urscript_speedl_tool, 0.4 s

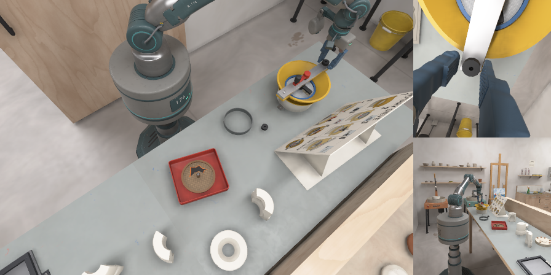R 481 779 750, 0 100 0, -61 0 79, 36. Base. Camera 928, 0 90 45, 100 0 0

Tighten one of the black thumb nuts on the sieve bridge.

speedl(in_tool([0.031, -0.017, 0.000, 0.02, -0.01, -2.24]), a=5)
rq_move(152)
set_base([0.000, 0.000, 0.000])
